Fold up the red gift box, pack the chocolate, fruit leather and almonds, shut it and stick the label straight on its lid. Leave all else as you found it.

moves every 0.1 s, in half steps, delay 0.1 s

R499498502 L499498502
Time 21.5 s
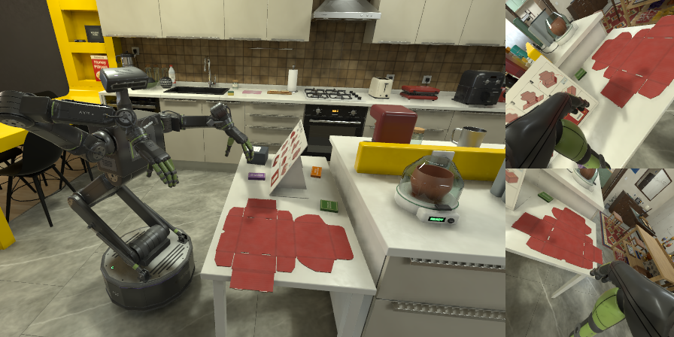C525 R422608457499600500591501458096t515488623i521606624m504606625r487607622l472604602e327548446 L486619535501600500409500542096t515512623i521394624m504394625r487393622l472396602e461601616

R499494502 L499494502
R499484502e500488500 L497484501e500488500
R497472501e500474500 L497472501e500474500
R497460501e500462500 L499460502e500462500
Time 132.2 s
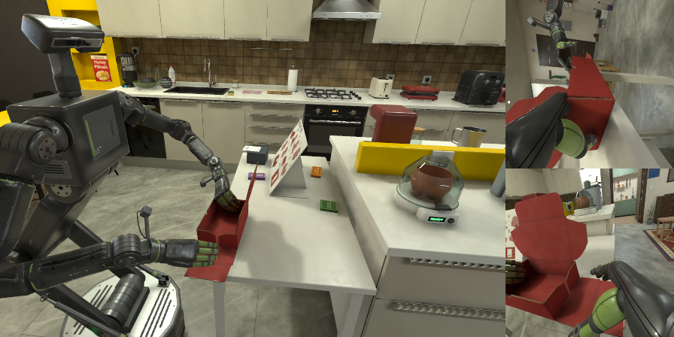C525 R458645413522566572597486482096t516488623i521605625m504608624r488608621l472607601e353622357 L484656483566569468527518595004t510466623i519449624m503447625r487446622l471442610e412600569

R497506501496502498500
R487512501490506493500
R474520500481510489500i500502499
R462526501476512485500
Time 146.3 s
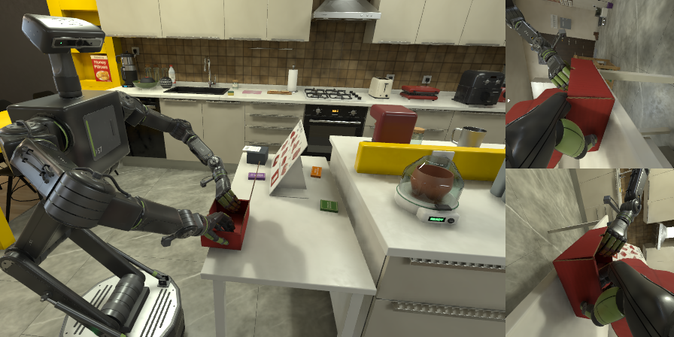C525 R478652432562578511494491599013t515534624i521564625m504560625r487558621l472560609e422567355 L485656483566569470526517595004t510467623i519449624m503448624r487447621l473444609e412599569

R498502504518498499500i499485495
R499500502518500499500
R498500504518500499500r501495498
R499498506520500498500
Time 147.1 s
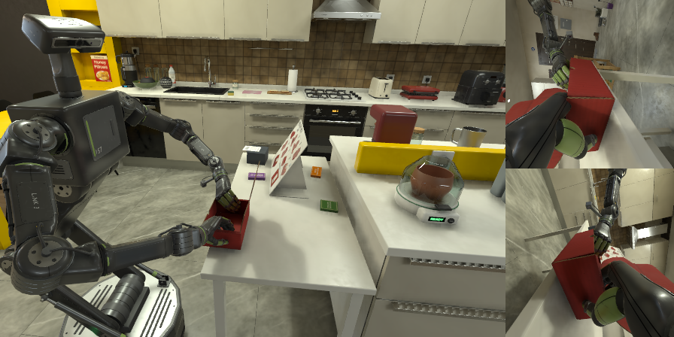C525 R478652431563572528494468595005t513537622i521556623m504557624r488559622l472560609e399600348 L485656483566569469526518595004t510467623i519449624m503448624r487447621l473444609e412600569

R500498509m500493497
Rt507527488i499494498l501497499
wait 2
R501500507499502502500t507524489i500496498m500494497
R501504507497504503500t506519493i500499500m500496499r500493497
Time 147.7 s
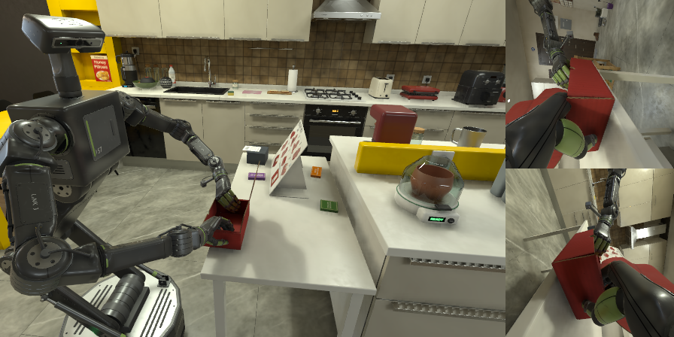C525 R478652431563572528494468595005t513537622i520557623m504557624r488559622l472560609e398600348 L485656483566569469526518595004t510467623i519449624m503448624r487447621l473444609e412600569

R501506507492506503500t506515495i500501500m500497499r500494497
R501508503491508505500t506513496i500502501l501498500
R502514501492506503500t506511497i500503501m501498499r501495498l501499500
R501522503495502502500t506509498i500499500m501499500r501496498
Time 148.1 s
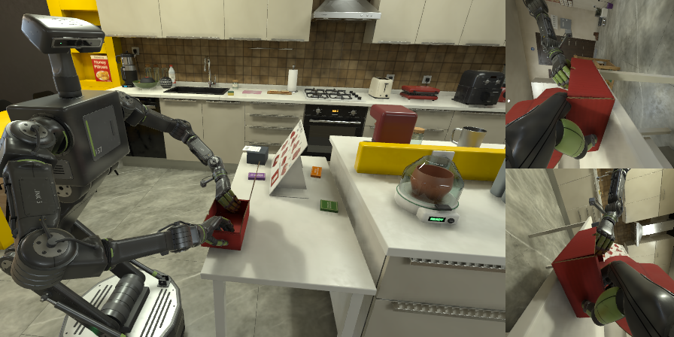C525 R478652431563575522498474596006t514537623i521558624m504557625r487558621l472559609e404593347 L484656483566569469526517595004t510467623i519449624m503448624r487447622l473443609e412599569

R501528503497502503500t506507498i500499499
R501534503496502505500t506506498i500500499m500498499
R501534503496500505500t505506498i500501500r500497499
R501530503496500505500m500499499
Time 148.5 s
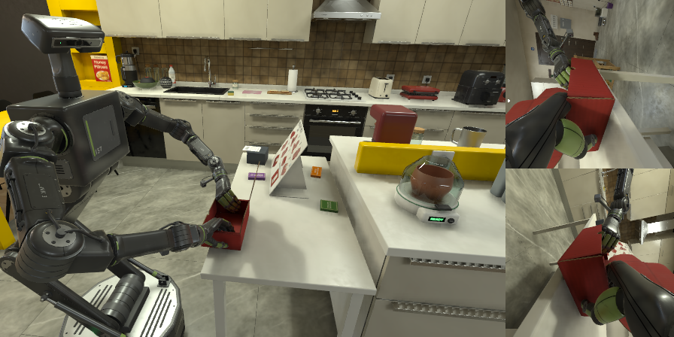C525 R478656431563575518499478597007t515537623i521559623m504558625r487558621l471561610e407590348 L484656483566569469526517595004t510467623i519449624m503448624r487447622l473443609e412599569

R499528502495500502500t503506499l502497499
R499530502495500502500t500507498m500499499r501500500l501499500
hold
hold
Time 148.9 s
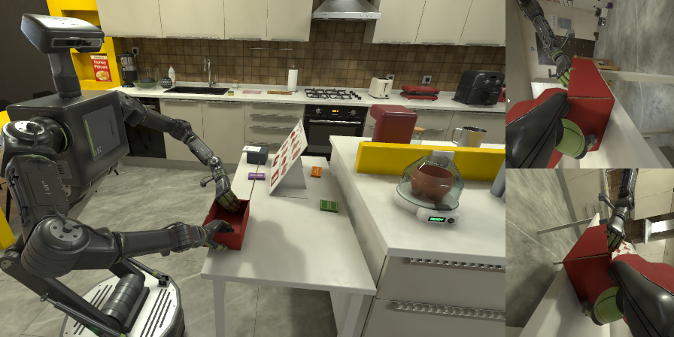C525 R478658431562577516499480598007t515536623i521559624m504558624r487558621l472560609e409589349 L484656483566569469526517595004t510467623i519449624m503448624r487447622l473443609e412599569

hold
R499520502t502505499m500499500 L492536499
R499516502t501501500l500499500
R499508502t500499500i500501500m500501500r500501500l500501500
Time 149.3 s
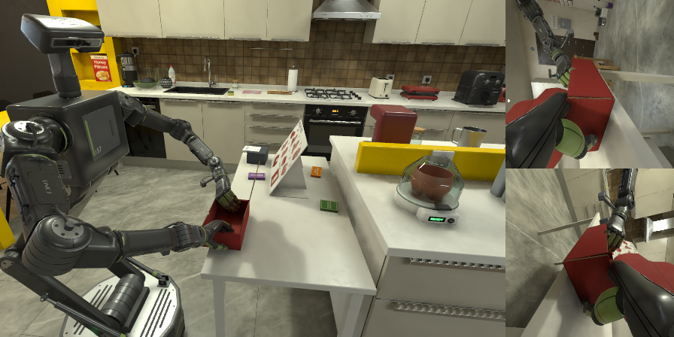C525 R478658431561578516499480598007t514537623i521559624m504558624r488559621l472561610e410588349 L484656483566569469526517595004t510467623i519449624m503448624r487447622l473443609e412600569

R497498501
R498490499t500498500i500503500m500503500r500503500l500503500
R497482501500502496500t500496500i500505500m500505500r500505500l500505500
R492472503499502487500t501489501i500511501m500511500r500510500l499512500
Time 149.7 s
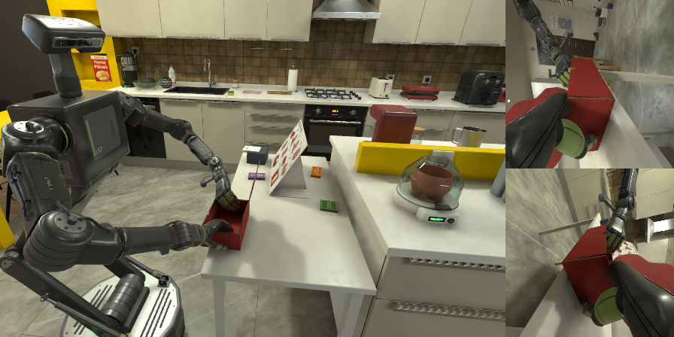C525 R477656431561578516499481598012t514534623i521562624m504561625r488561621l472563610e412582349 L484656483566569469526518595004t510467623i519449624m503448625r487447622l473443609e412600569

R488460503497500481500t501492501i500508501m500508500l501508500
R485446504495502498500t501486501i500512501m500512501r500511501l501512500
R485434504495506517500t501493501i500504501m500506501r500506500l501505499
R486430503496510529500t500485500i500513500m500514500r500513500l500514499
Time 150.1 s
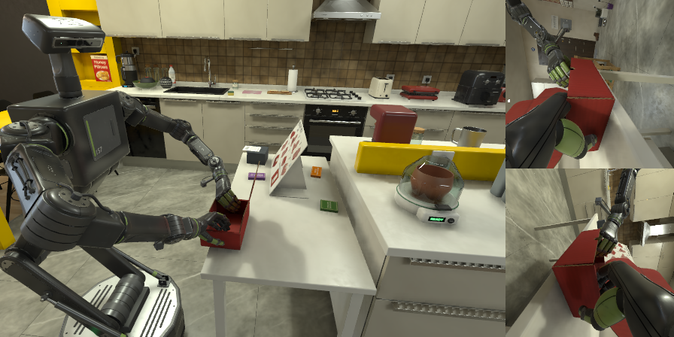C525 R474646431565575513500483599038t515521624i521575625m504573625r488574622l472577610e418563350 L484656483566569469526518595004t510467623i519449624m503448625r487447622l473443609e412600569

R486440498498512534500i500510500m500511500r500512500
R490462487503514534500t500491500
R496484479508516532500
R500494474512520532500
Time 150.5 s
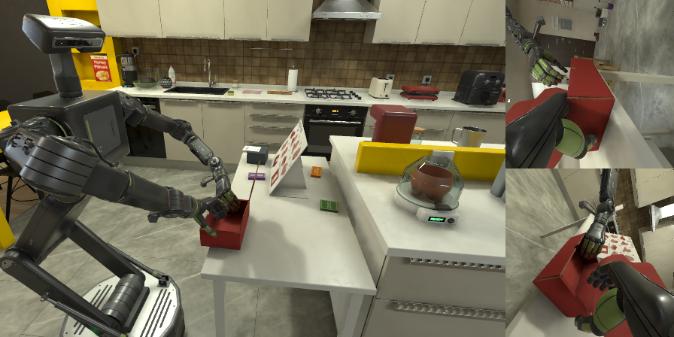C525 R470637430549587508511485598060t515509624i521585625m504585625r488586622l472588609e419548353 L484656483566569469527518595004t510467623i519449624m503448625r487447622l473443609e412600569

R503494473513520530500
R503494473513520530500
R503496473512520532500
R503496473512520532500
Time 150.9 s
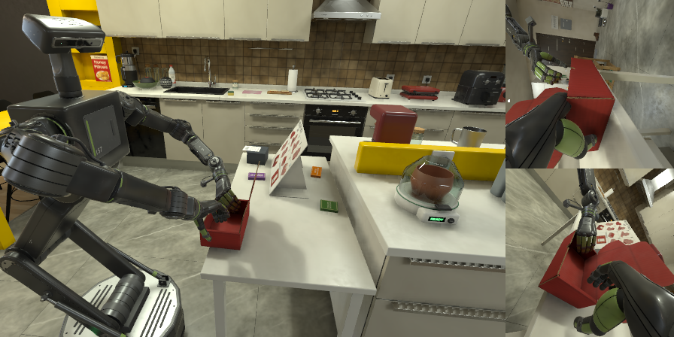C525 R469636424529595511529481594063t515508625i521585625m504585625r488586622l472588609e416547349 L484656483566569469526518595004t510467623i519449624m503448625r487447622l473443609e412600569

R501496472511520529500
R501496472511520529500
R501498472511520529500e491502492
R501498472512518532500e490508489
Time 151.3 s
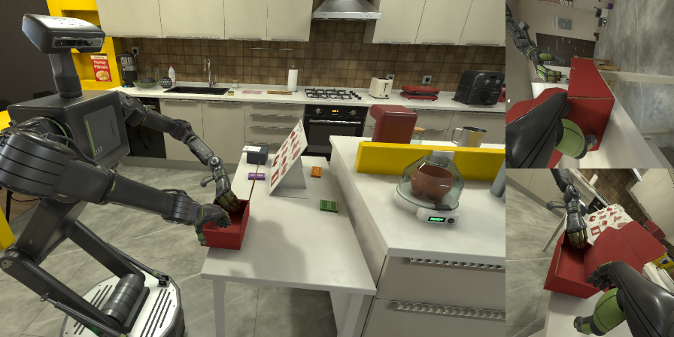C525 R468635418509598516547481586063t515508625i521585625m504585625r488586622l472588609e413545347 L484656483566569469526518595004t510467623i519449624m503448625r487447622l473443609e412600569

R501498472512518532500e490510489
R501498472511520529500e488510488
R503498473511520529500e490516489
R508500477515520526500e489528486
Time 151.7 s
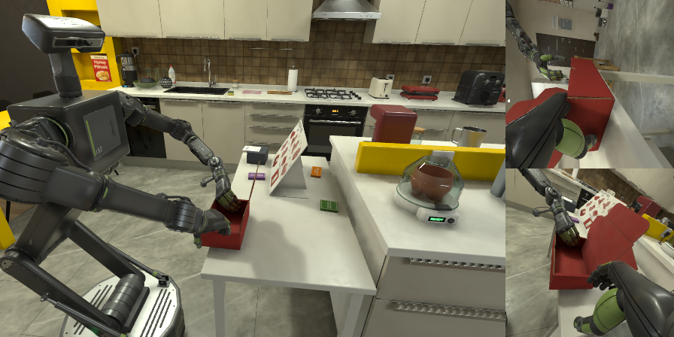C525 R467634412490596525563487577063t515508625i521585625m504585625r488586622l472588609e411547345 L484656483566569469526518595004t510467623i519449624m503448625r487447622l473443609e412600569

R514502482518522523500e490536487
R521504487522524520500e487544485
R526504492523524517500e490546489
R527504492524524515500
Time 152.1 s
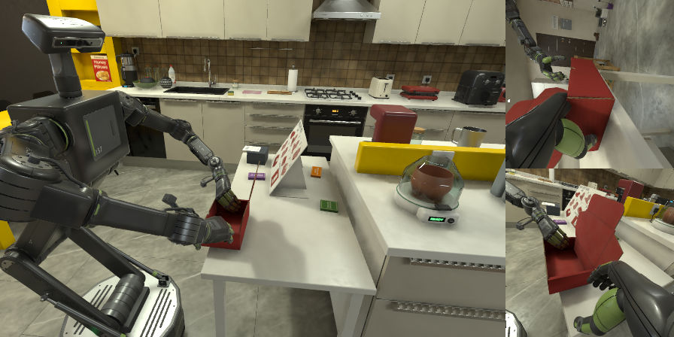C525 R469634408478589540576490564063t515508625i521585625m504585625r488586622l472588609e408555342 L484656483566569469526518595004t510467623i519449624m503448625r487447622l473443609e412600569

R527502494524524515500
R527504494523524517500
R527504494525524518500
R528504495524526515500
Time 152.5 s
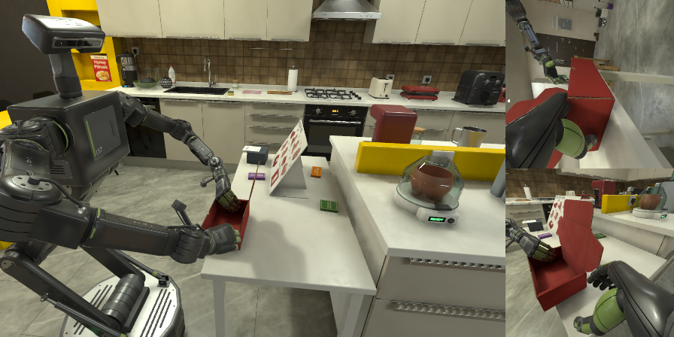C525 R475634407477577559588490547063t515508625i521585625m504585625r488586622l472588609e407562341 L484656483566569469527518595004t510467623i519449624m503448625r487447622l473443609e412600569

R527504494524526515500
R526504496524524515500
R524506495524524515500
R524506495523524517500
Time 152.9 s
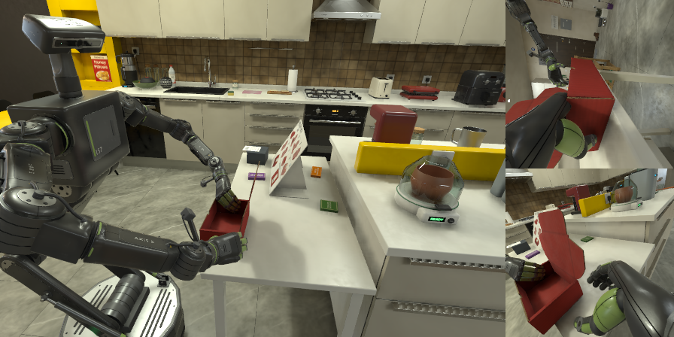C525 R480634406481562576596494529063t515508625i521585625m504585625r488586622l472588609e407568341 L484656483566569469527518595004t510467623i519449624m503448625r487447622l473443609e412600569

R526504496523524517500
R525504498524524515500
R524504495524526515500
R524504495523526517500
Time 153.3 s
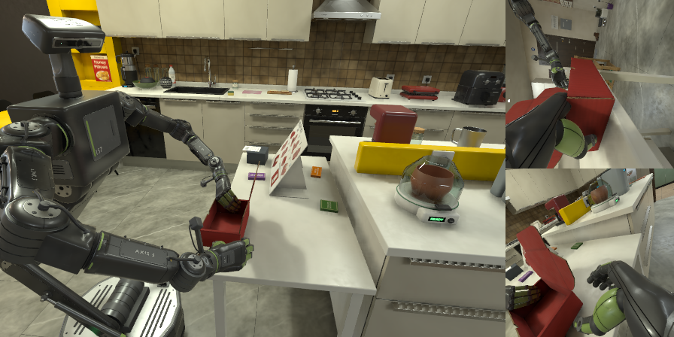C525 R486634406489545588599502511063t515508625i521585625m504585625r488586622l472588609e407574342 L484656483566569469527518595004t510467623i519449624m503448625r487447622l473443609e412600569

R524504495523524517500
R515504500516514509500
hold
hold
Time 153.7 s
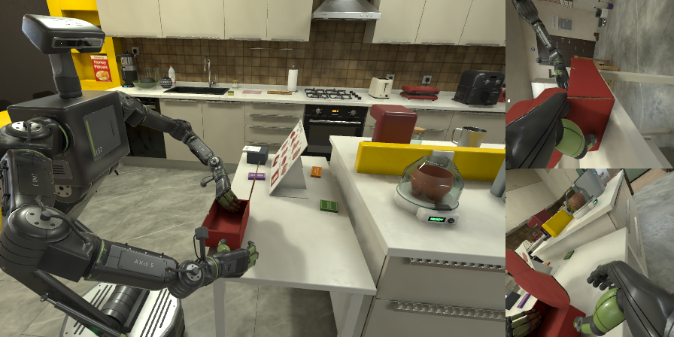C525 R490635405500530595599512496063t515508625i521585625m504585625r488586622l472588609e406578342 L484656483566569469526518595004t510467623i519449624m503448625r487447622l473443609e412600569

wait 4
R501500503
hold
R502500501
hold
hold
R512502497508510508500
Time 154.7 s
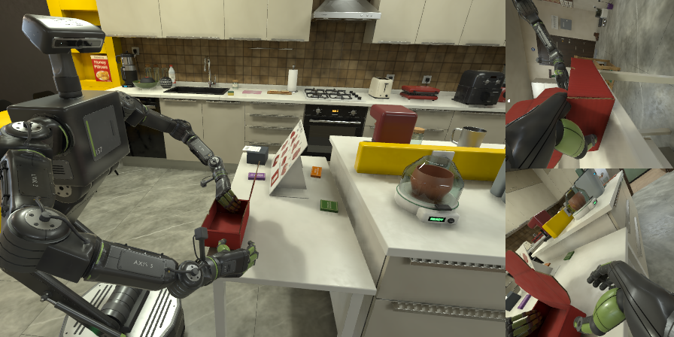C525 R490634405500530595599512496063t515508625i521585625m504585625r488586622l472588609e406578342 L484656483566569469527518595004t510467623i519449624m503448625r487447622l473443609e412600569

R526506496514520513500
R550514505513518510500
R572518516507510505500
R569518537
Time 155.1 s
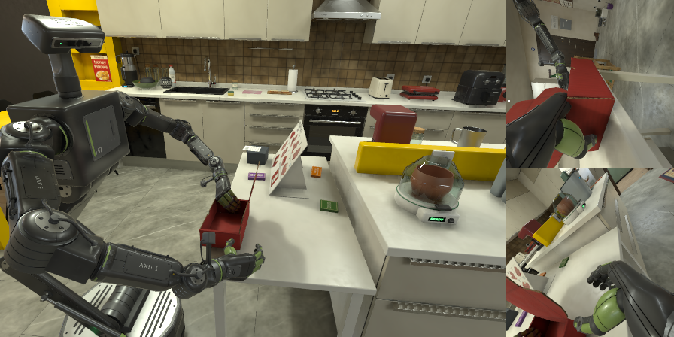C525 R500637406509523597597519486063t515508625i521585625m504585625r488586622l472588609e411583348 L484656483566569469526518595004t510467623i519449624m503448625r487447622l473443609e412600569

R549514552
R528508556
R511502549
R502500531
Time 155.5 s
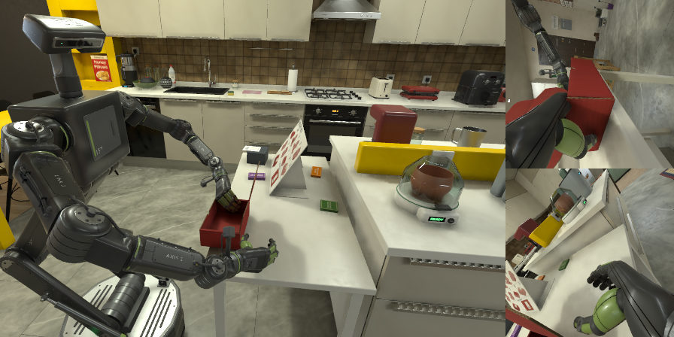C525 R507638415509523597597520486063t515508625i521585625m504585625r488586622l472588609e417585355 L484656483566569469527518595004t510467623i519449624m503448625r487447622l473443609e412600569

R494498513
R481496505
R468496503
R460498507
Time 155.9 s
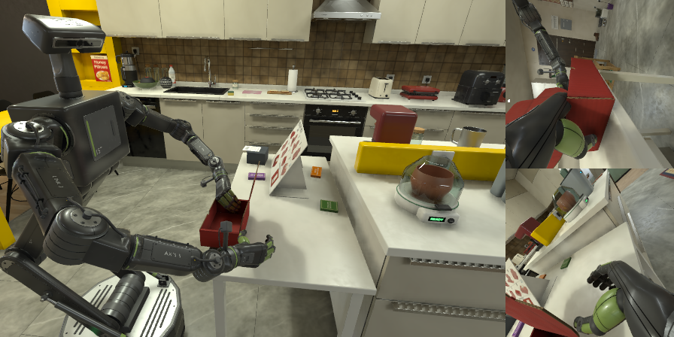C525 R503638418509523597597520486063t515508625i521585625m504585625r488586622l472588609e416586354 L484656483566569469527518595004t510467623i519449624m503448625r487447622l473443609e412600569

R457498509
R458498517
R464498523
R475490533t500496500
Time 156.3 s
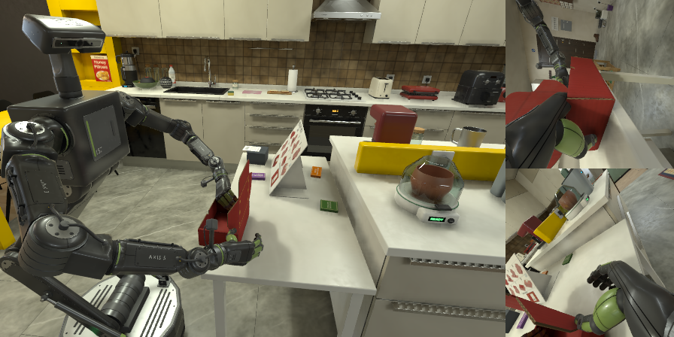C525 R494637420510523597597520486059t515512625i521585625m504585625r488586622l472588609e409586348 L484656482565569468528518594004t510467623i519449624m503447625r487446622l473443609e412600569

R487482540t500502500i500494500m500495500r500495500l500494500
R502474545502498501500t500502500
R516472544t501503500i500495500m500495500r500495500l500495500
R521472542t501503500i500495500m500495500r500495500l500495500
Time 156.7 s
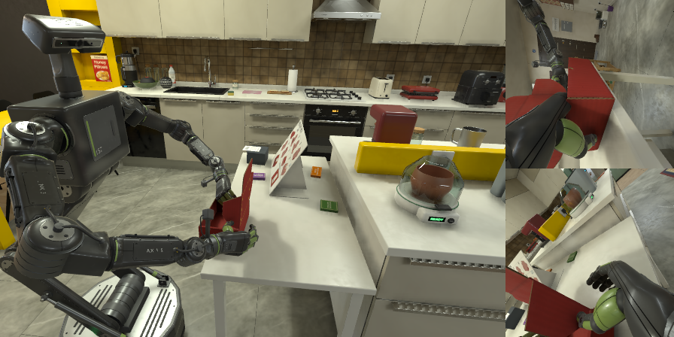C525 R492633427509523597597520486049t513516624i521580625m504581625r488582622l472582609e407587347 L485656483565568467528518594004t510466623i519448625m503447625r487447622l473444609e412600569

R521478537t502503500i500495500m500495500r500495500l500494500
R514486528t502503500i500495500m500495500r500495500l500495500
R507494514t502503500i500495500m500495500r500495500l500495500
R503498508t502503500i500496500m500495500r500495500l500495500
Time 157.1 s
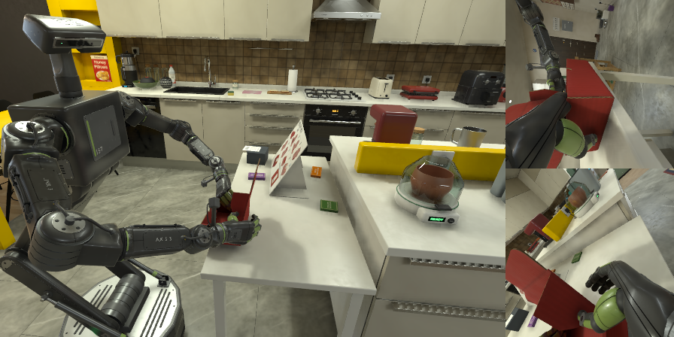C525 R495629433509523597597520487041t513519624i521574625m504575625r488576622l472576609e411585349 L485656483565568467527519594004t511467623i519448625m503448624r487447621l473444609e411601569

R503500508t502504500i500496500m500495500r500495500l500495500
R502498510i500496500m500495500r500495500l500495500
R502498510t502504500i500496500m500495500r500495500l500495500
R503498508t502499500i500496500m500495500r500495500l500495500
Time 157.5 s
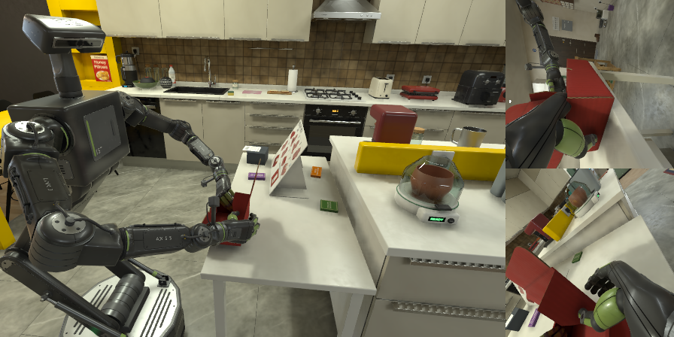C525 R495629434509523597597520487031t513522624i521569625m504568625r488569622l472569609e411586350 L485656483565568468527518594004t511467623i519448625m503448624r487447621l473444609e411600569

R503500508i500496500m500495500r500495500l501495500
R502500510i500496500m500495500r500495500l501495500
R500500509i500496500m500495500r500495500l500495500
Ri500496500m500495500r500495500l500495500
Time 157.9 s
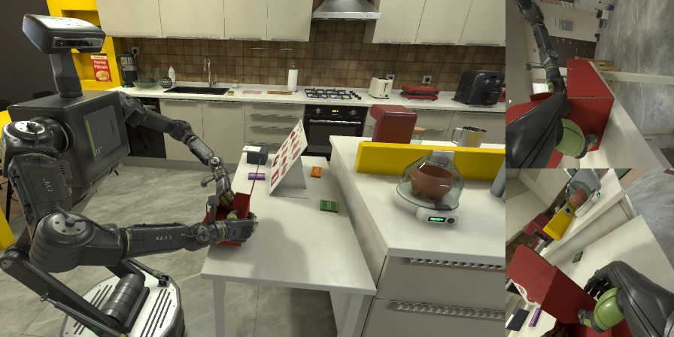C525 R494629435509523597597520487026t513521624i521564625m504562625r488563622l473563609e411586350 L485656483565568468527518594004t511467623i519448625m503448624r487447621l473444609e412600569

R504500506i500495500m500495500r500495500l500495500
Ri500495500m500495500r500495500l500495500
Ri500495500m500499500r500495500l500495500
R503500503i500495500r500495500l500496500
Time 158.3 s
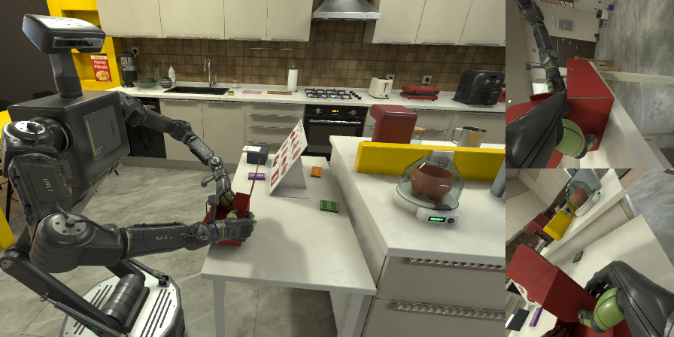C525 R494629436509523597597520487022t513520624i521557625m504557626r488556622l472555609e411587350 L485656483565568468527518594004t511467623i519448625m503448624r487447621l473444609e412600569

Ri500495500r500500499
Rt502509500i500497499m500497499r500498499l500498500
Rt503523495i500492496m500494497r500497499
Rt505534489i499485492m500491495r500496498
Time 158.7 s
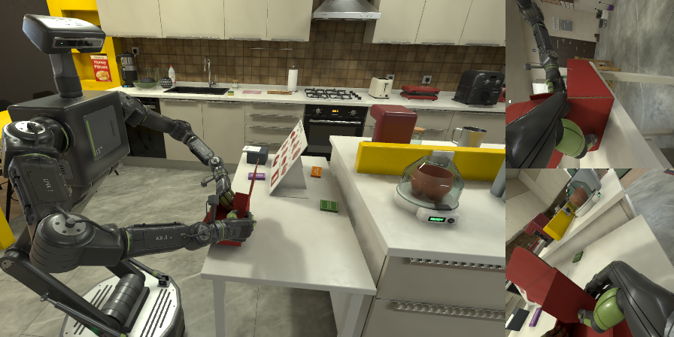C525 R494629436509523597597520487015t514525624i521554625m504555625r488555622l472552609e411587350 L485656483565568468527518594004t511467623i519448625m503448624r487447621l473444609e412600569

Rt504532488i499483492m501490495r501494497
Rt503525490i499482492m501489496r501494497l500498500
Ri498484493l500497500
Rt502524490i497483493m500490497
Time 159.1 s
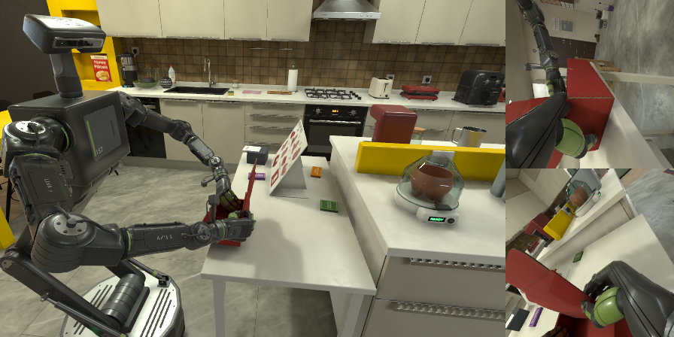C525 R494629436509523597597520487000t515535622i521549624m505550624r488552620l472550609e411587350 L485656483565568467528519594004t510466623i519448625m503448625r487447621l473444609e412600569

Rt503526489i498482492m500489496r500497499
Rt502523491i498486494m501491496
R499498502t501510497i499494497m501496498r500499500
R497498501t500500499i500502500m501501500r500501500l500501500
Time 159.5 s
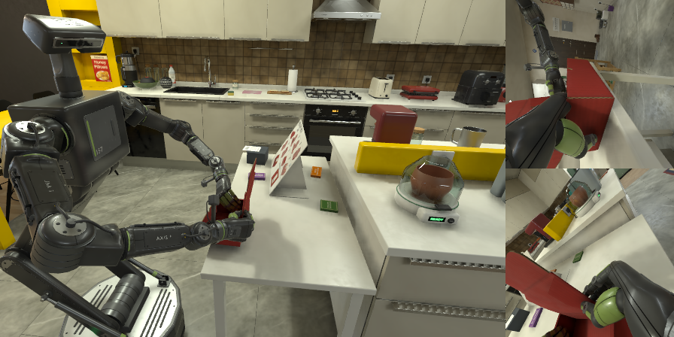C525 R494629436509523597597520486000t515533623i522548624m504549625r488551620l472549609e411587350 L485656483565568467528519594004t510466623i519448625m503448625r487447621l473444609e411600569

R496498498t500498499i500504500m500504499r500503500l500504500
R495498498t500497500i500505500m501506500r500504500l500505500
R495498496502502501500t501487501i501522501m500520500r499516501l500521500
R495498496t502492501i500519500m500515500r500516501l500513500
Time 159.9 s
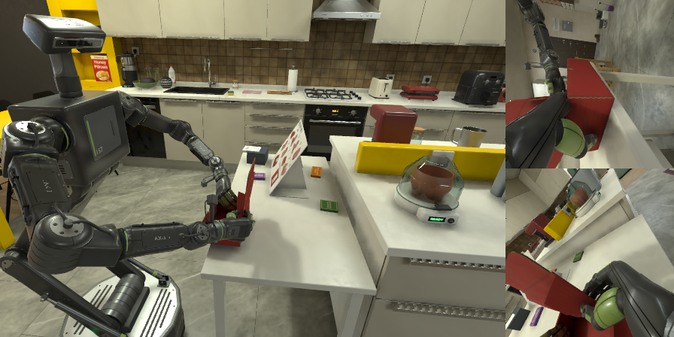C525 R493628435509522597597520487011t514529623i522554625m504556625r488556621l472554609e410587349 L485656483565568467528519594004t510467623i519448625m503448625r487447621l473444609e412600569

R494500493t502483501i499519500m500517500r501517500l501519500
R498498490t502482500i499511500m500511500r501512500l501515500
R497500488t501483500
R496500485i500502500r499503500
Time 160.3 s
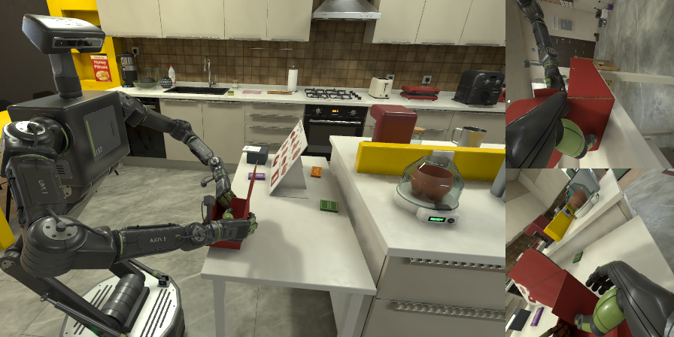C525 R492628433510522597597520486057t516506624i521578625m504578625r488578621l472580610e408587347 L484656483566569469527518595004t510467623i519449624m503448625r487447622l473443609e412600569

R496502483t499503500
R497500481t499505500i500502500m500502500r500503500l500502500
R492500457t499507500
R487500425i500501500r500502500
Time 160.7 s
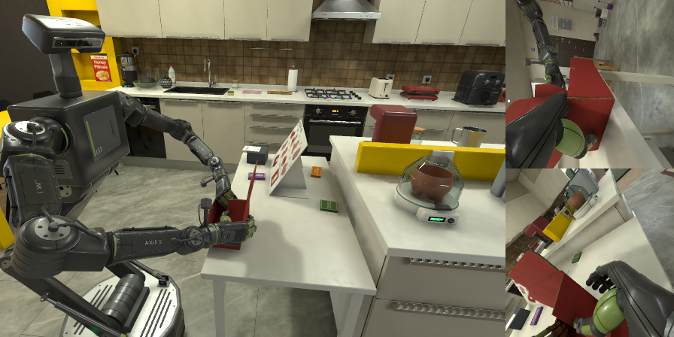C525 R490628429509522597597520486057t515508624i521579625m504579625r488580621l473582610e407586346 L484656483566569469527518595004t510467623i519449624m503448625r487447622l473443609e412600569

R487500416t500507500i500498500m500499500
R489500430t500503500i500501500m500500501
R495500461i500501500
R501502487t500500501m500501500
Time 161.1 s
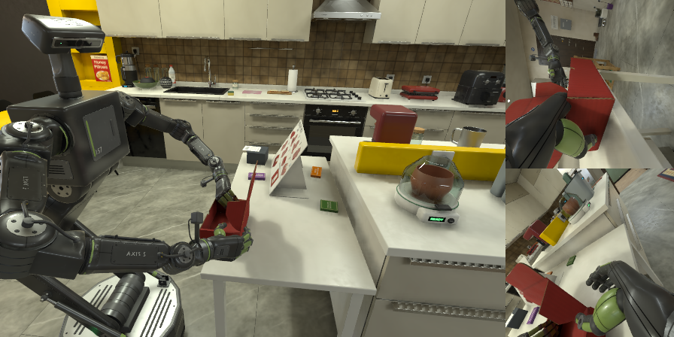C525 R487628413510522597597520486051t515513624i521579625m504580625r487581621l472582610e401579340 L484656483566569469527517595004t510467623i519449624m503448625r487447622l473443609e412600569

hold
hold
R506484501491500496500t500498500i500502500m500502500r500502500l500503500
R512466499482502490500
